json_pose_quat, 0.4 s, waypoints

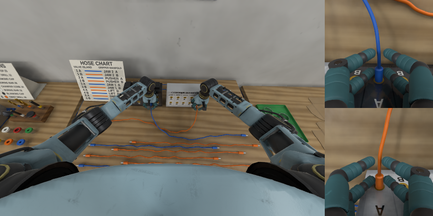R 515 -245 919, 2 0 -100, 2 100 0, 9, tips 19 -13 130, 19 12 129, -19 15 131, -19 -14 130. L 522 81 917, -2 0 -100, 1 100 0, 11, tips 19 14 130, 19 -13 130, -19 -15 130, -19 15 131. Base. Head 0 60. Camera 122 -1 1574, 50 0 -86, 0 -100 0
{"right": {"position": [0.515, -0.245, 0.919], "rotation": [0.008, 0.010, 1.000, 0.001], "gripper": 0.009, "thumb": [0.019, -0.013, 0.130], "index": [0.019, 0.012, 0.129], "middle": [-0.019, 0.015, 0.131], "ring": [-0.019, -0.014, 0.130]}, "left": {"position": [0.522, 0.081, 0.917], "rotation": [0.008, -0.003, -1.000, -0.001], "gripper": 0.011, "thumb": [0.019, 0.014, 0.130], "index": [0.019, -0.013, 0.130], "middle": [-0.019, -0.015, 0.130], "ring": [-0.019, 0.015, 0.131]}, "base": [0.000, 0.000, 0.000], "head": [0.002, 1.039]}

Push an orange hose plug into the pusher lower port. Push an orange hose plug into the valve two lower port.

{"right": {"position": [0.514, -0.245, 0.919], "gripper": 0.023, "thumb": [0.019, -0.019, 0.131], "index": [0.019, 0.020, 0.131], "middle": [-0.019, 0.019, 0.131], "ring": [-0.019, -0.020, 0.131]}, "left": {"rotation": [0.009, -0.004, -1.000, -0.001], "gripper": 0.023, "thumb": [0.019, 0.019, 0.131], "index": [0.019, -0.020, 0.131], "middle": [-0.019, -0.020, 0.131], "ring": [-0.019, 0.019, 0.131]}}
